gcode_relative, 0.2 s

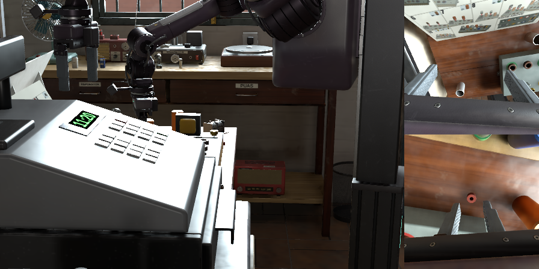R 586 -212 54, -1 1 -100, 49 -87 -1, 36. L 508 299 314, 0 0 -100, -2 -100 0, 110. Base. Camera -175 1540 561, 30 -92 -26, -95 -31 0

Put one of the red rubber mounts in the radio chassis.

T1 G91 G1 X0.5 Y0.6 Z-15.9
